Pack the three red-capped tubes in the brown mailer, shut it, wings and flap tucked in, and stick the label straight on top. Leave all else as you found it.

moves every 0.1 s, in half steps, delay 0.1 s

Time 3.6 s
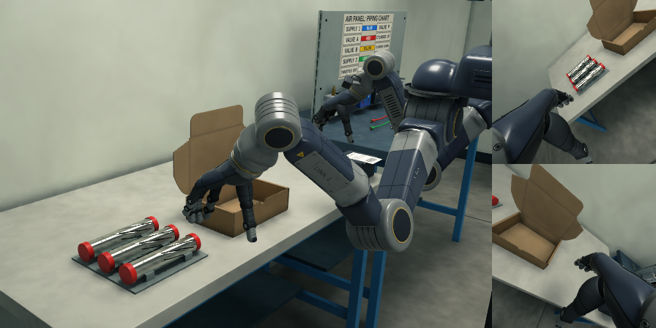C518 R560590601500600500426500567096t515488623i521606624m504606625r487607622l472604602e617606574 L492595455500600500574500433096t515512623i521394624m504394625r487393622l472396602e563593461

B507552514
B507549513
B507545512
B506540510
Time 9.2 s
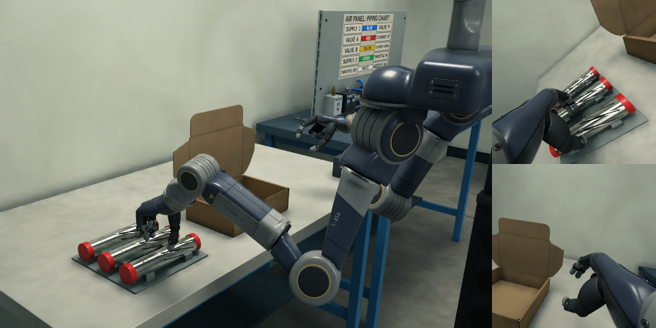C518 R549605636433573486437454563046t515516624i523577625m506577625r490540566l478539559e597623565 L455633518492599506578510438053t515487624i523419625m506419625r490459566l479461560e537624466

hold
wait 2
L504496498
hold
hold
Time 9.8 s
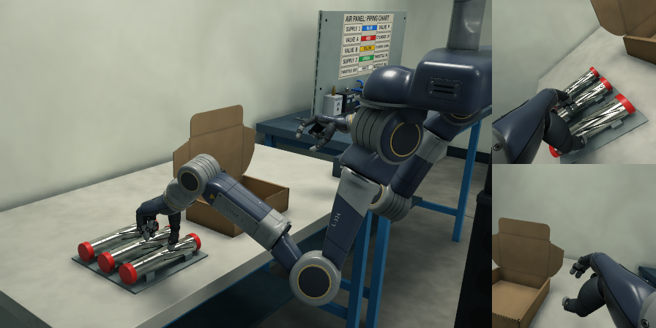C518 R549605636433573486437455563046t515516624i523577625m506577625r490540566l478539559e597623565 L455633518492599507578510438053t515487624i523419625m506419625r490459566l479461560e537624466

L503512499e505500496
L503528502
R503500499 L503536502
L503534502t500495500i500504500m500504500
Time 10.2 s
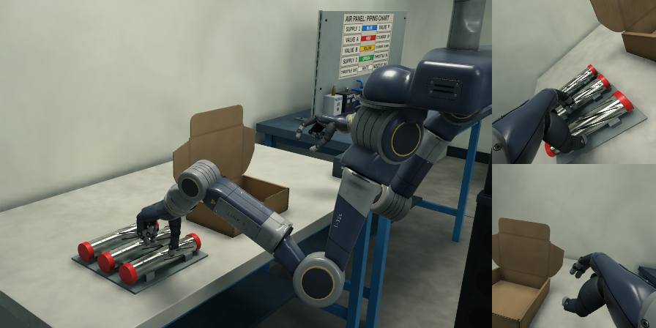C518 R549605636433573486437455563046t515516624i523577625m506577625r490540566l478539559e597623565 L455637518492599507578510438053t515487624i523419625m506419625r490459566l479461560e539624466

L504532500t500494500i500505500m500505500
L503526499499498502500i500505500m500505500
L503514499t500495500i500505500m501505500
Lt500496500i500505500m501505500
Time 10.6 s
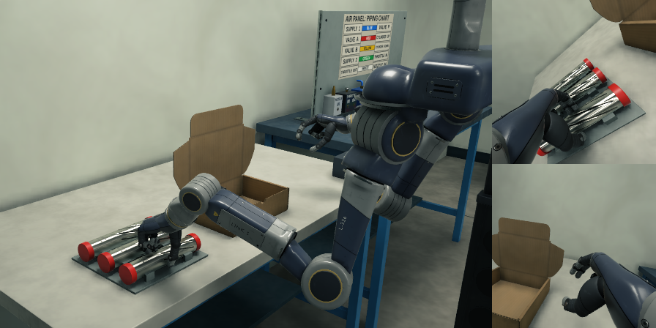C518 R549605636433573486437455563046t515516624i523577625m506577625r490540566l478539559e597623565 L456644518492599506579510439043t515482625i523424625m506424625r490459566l479461560e543626467

Lt500496500i500505500m500505500
Lt500501500i500505500m500505500
Lt500494499i500503499m500503499
Lt501481496i499508498m500508497r500500497l500500498
Lt503468490i499514496m499514494l501500497
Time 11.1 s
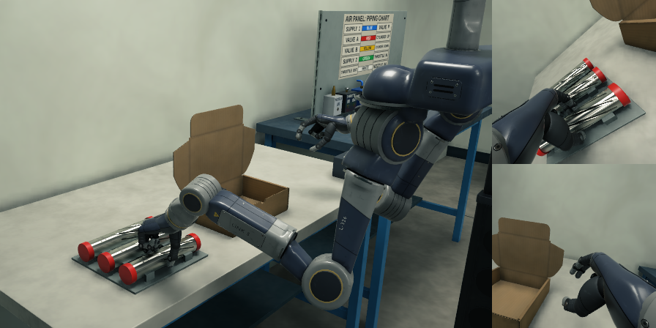C518 R549605636433573486437455563046t515516624i523577625m506577625r490540566l478539559e597623565 L456644518491599506579510439036t515479624i523429625m507429625r490459566l478461559e544626467

Lt503466488i498516496m499516494r500500497
L502492501t503466488i498517495m499517494r500500497l501499497
L500470500r500500497
L501444503r500500497l500500498
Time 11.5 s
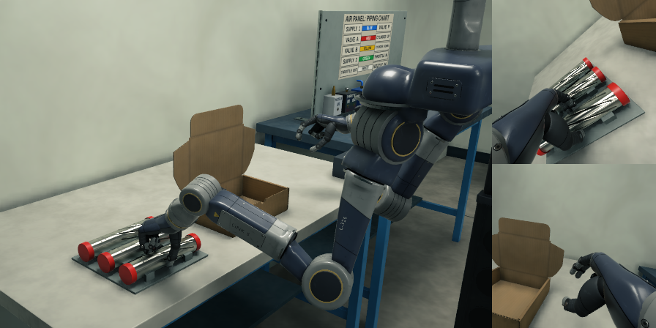C518 R549605636433573486437455563046t515516624i523577625m506577625r490540566l478539559e597623565 L456644518492600506579510439034t515477624i523429625m506429625r490459562l479460556e544626467

L506430517502500504500r500500497l500500498
L514430540504500505500
L521444567507500508500r500499497l500499498
L525460590509500512500e486498517
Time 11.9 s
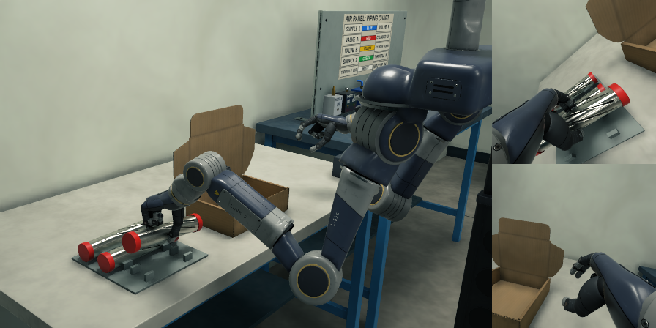C518 R549605635433573486437454563046t515516624i523577625m506577625r490540566l478539559e597623565 L457630524489599508578514439029t515475624i523430625m506431625r490460559l479460553e538624467

L529470599509500512500e488498521
L530472600509500512500t503470489r499499499l500499499e488498525
L536478599509500512500e490500529
L541484597509500512500e494502531
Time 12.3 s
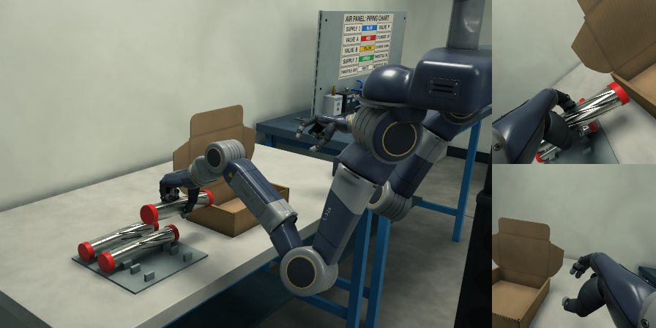C518 R549605636433573486437455563046t515516624i523577625m506577625r490540566l478539559e597623565 L463625547480597515577525441028t515474624i523431625m506432625r490458557l478459552e535624472

L547490596510500510500r500499499l500500499e497502533
L550496593510502510500e497502533
L552498594507502511500e494500535
L552498594507500511500e491496541
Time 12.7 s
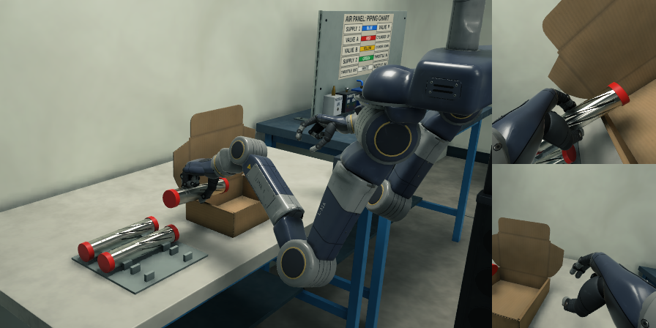C518 R549605636433573486437455563046t515516624i523577625m506577625r490540566l478539559e597623565 L472624569473594522574535442028t515475624i523431625m506432625r490457556l478458551e534624479

L550496593508500509500e487492543
L551498592508500509500e485488547
L551496592508500509500e486486552
L549496588508500509500e487484555
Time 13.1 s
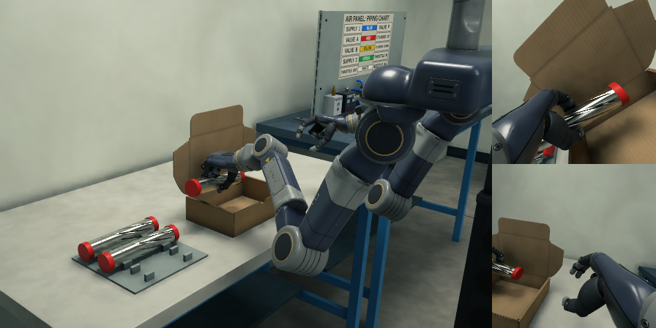C518 R549605636433573486437455563046t515516624i523577625m506577625r490540566l478539559e597623565 L483624590466590527571544444028t515475624i523431625m506432625r490457556l478458551e532622489

L540496571507500508500e489484547
L530496549505500507500e494488535
L515496522
L505496503
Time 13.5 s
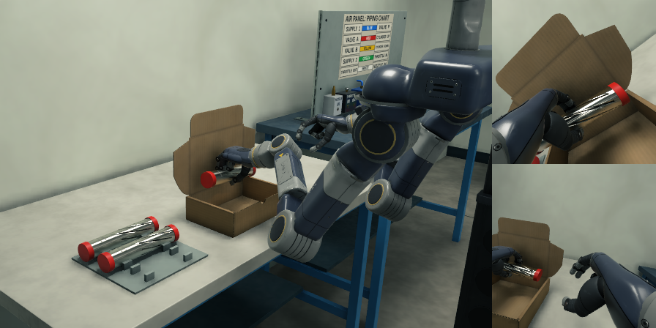C518 R549605636433573486437455563046t515516624i523577625m506577625r490540566l478539559e597623565 L491624605460587530568550446028t515475624i523431625m506432625r490457556l478458551e530619500

hold
hold
hold
hold
L499512497508506493500
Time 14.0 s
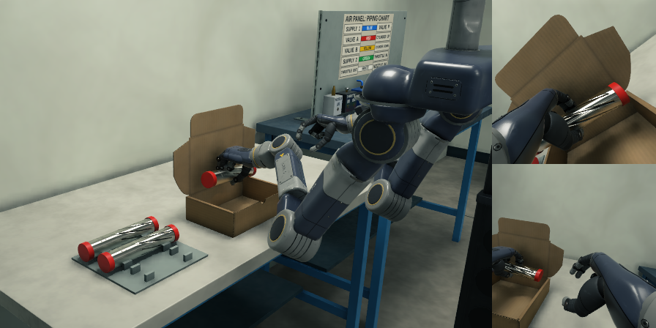C518 R549605636433573486437455563046t515516624i523577625m506577625r490540566l478539559e597623565 L491624605460587530568550447028t515475624i523431625m506432625r490457556l478458551e530619500

L499528495516512488500
L497540494512508491500
L497542498505504496500
L497546501
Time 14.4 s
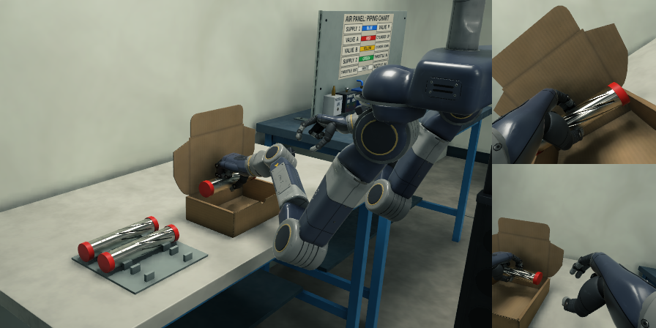C518 R549605636433573486437455563046t515516624i523577625m506577625r490540566l478539559e597623565 L490630605467586539568550446028t515475624i523431624m506432625r490457556l478458551e533622495

L499546502
L502534501
L501522498
L502518497
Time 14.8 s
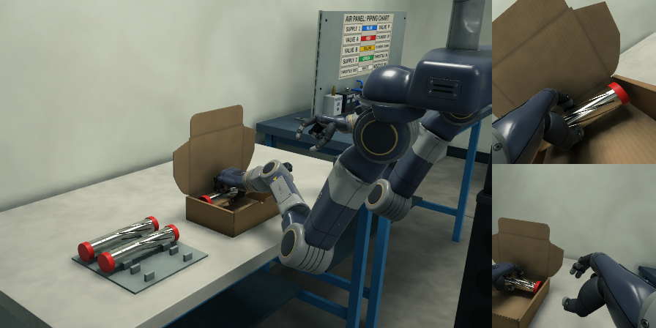C518 R549605636433573486437455563046t515516624i523577625m506577625r490540566l478539559e597623565 L490641606468586539568550446028t515475624i523431624m506432625r490457556l478458551e536624494

L501518498t501477493i499511497m500510496
L501508498t500492498i500504499m500503499
Lt500501500i500499500m500499500
Lt500502500i500498500m500498500
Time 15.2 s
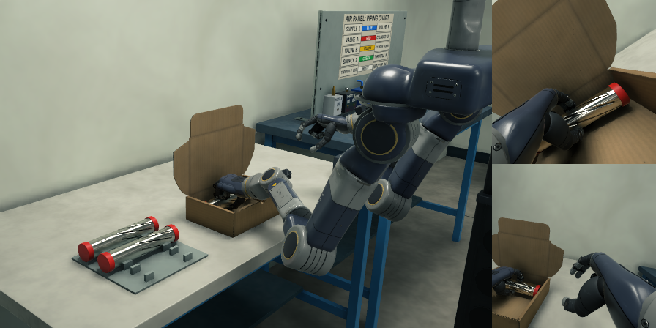C518 R549605636433573486437455563046t515516624i523577625m506577625r490540566l478539559e597623565 L489645606468586539568550446029t515475624i523431625m506432625r490457556l478458551e537624494

Lt500503500i500497500m500497500
Lt500504500i500496500m500496500
Lt500506500i500494500m500494500r500500503l501501504
L501500498m500494500r500501504l500501503
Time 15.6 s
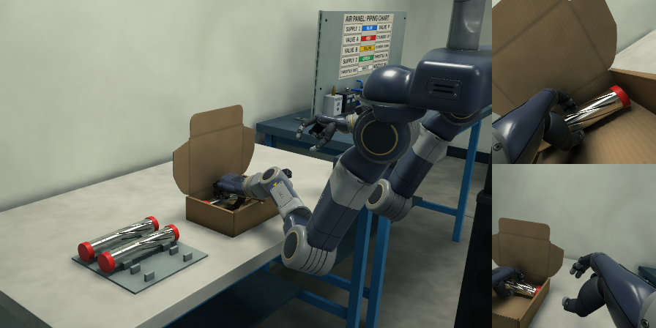C518 R549605636433573486437455563046t515516624i523577625m506577625r490540566l478539559e597623565 L489645606468586539568550446035t515479624i523427625m506429625r490457556l478458551e537624494

Lt500505500m500495500r500502507l501502505
Lt500505501i501501501r500501504l500501503
Lm500496501r500499503l500500503
Lm500496501r500500502l500500503
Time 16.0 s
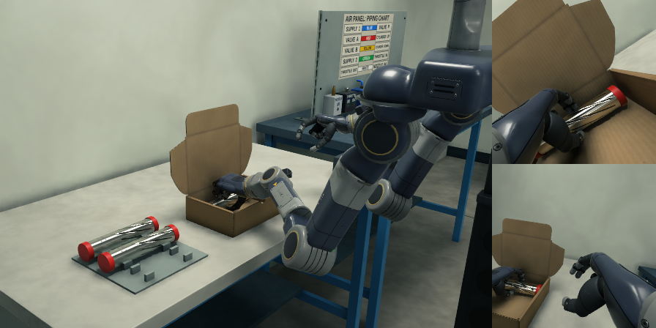C518 R550605636433573486437455563046t515516624i523577625m506577625r490540566l478539559e597623565 L490644606468586539568550446042t515480624i523423625m506425625r490459562l478461556e537624494

Lt500506501i500501500r500500502l501500502
hold
L500498500503498506500r500501501l501500501
L500490500510494519500r500501501
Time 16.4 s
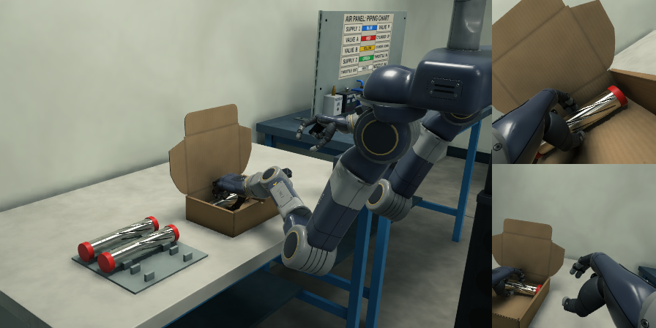C518 R550605636433573486437455563046t515516624i523577625m506577625r490540566l478539559e597623565 L489644606467586540568550447042t515481624i524424626m506424625r490459565l479460558e537624494

L499484502512492528500t500498500i500502500m500501500r500501501e512506500
L497480505508492530500t501483497i499508499m500508498r500500499l500500499
L500468504501492522500t502469493i499514497m500515496r500500497l500500497
L506450497493494500500t503467490i498515496m499515495
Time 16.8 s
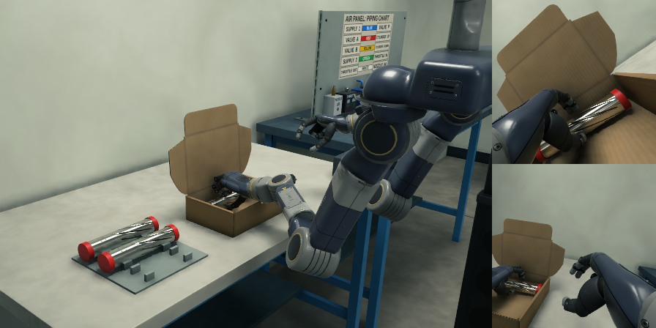C518 R550605636433573486437455563046t515516624i523577625m506577625r490540566l478539559e597623565 L488641606451576543560565453040t515481624i524427625m506425625r490460565l479461559e539625494

L506438485487498486500t502481493i499508497m499508497
L502434471482500478500t500505501i500495501m500496501r500500501l501500501
L488446452482502476500t498528507i501483503m501485504r500500502l500500502
L469468429484502479500t497534507i502480503m501482504
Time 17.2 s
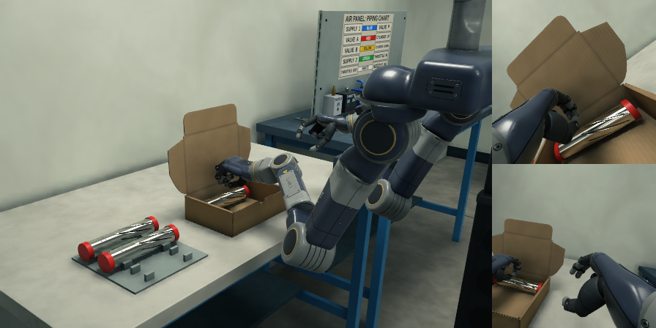C518 R550605636433573486437454563046t515516624i523577625m506577625r490540566l478539559e597623565 L489629603456583534566556450001t518454617i522439622m506437621r490460563l479461557e536624496

L456484412487500483500t498525504r500500502l500500502
L450490407488500484500r500500502e491500460
L447494407488500484500
L447494407487500483500
